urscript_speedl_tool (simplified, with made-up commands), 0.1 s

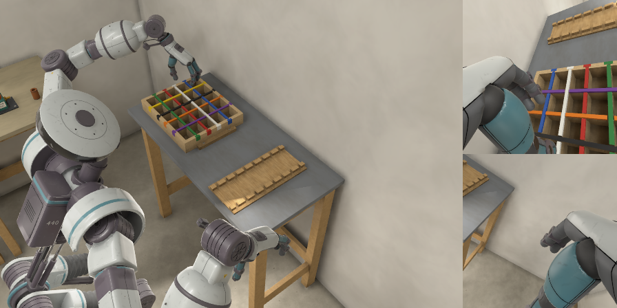R 50 1068 637, 0 100 0, 81 0 59, 119, tips 21 -14 152, 30 130 154, 6 130 155. L -231 1170 1608, 0 100 -1, -94 0 33, 62, tips 21 -17 153, 33 -99 155, 9 -99 155. Base. Camera 1366, -2 72 70, 100 2 0

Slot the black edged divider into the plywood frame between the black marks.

halt
